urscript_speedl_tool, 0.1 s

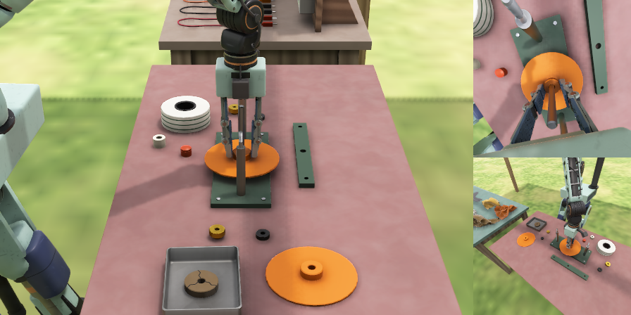R 5 747 1331, 1 100 0, 100 -1 -2, 37. Base. Camera 805, 0 50 86, 100 1 0

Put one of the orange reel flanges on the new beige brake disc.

speedl(in_tool([0.000, 0.000, 0.000, 0.00, 0.00, 0.00]), a=5)
rq_move(203)
set_base([0.000, 0.000, 0.00])
